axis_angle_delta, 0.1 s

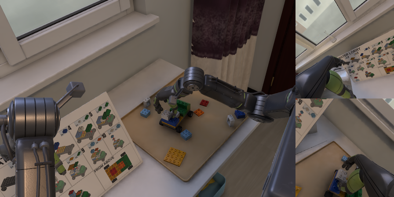R 503 -229 88, 0 3 -100, 100 -6 0, 44, tips 15 17 124, 24 76 126, 6 77 125, -10 42 58, -22 40 52. L 532 249 366, 0 0 -100, -100 0 0, 96, tips 15 12 123, 21 -106 124, 4 -106 125, -13 -107 122, -28 -104 102. Base. Camera 116 385 835, 45 -59 -67, -84 -53 -9

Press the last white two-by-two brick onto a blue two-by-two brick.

right position: 0.0 0.0 0.0; rotation: 0.04 0.99 -0.11 0.1; gripper: 4.6; thumb: 0.0 -0.2 0.0; index: 0.0 0.1 0.0; middle: 0.0 0.1 0.0; ring: 0.0 -0.3 0.4; little: 0.1 -0.1 0.4
left position: 0.0 0.0 0.0; rotation: 0.31 -0.95 -0.02 0.1
base: 0.0 0.0 0.0
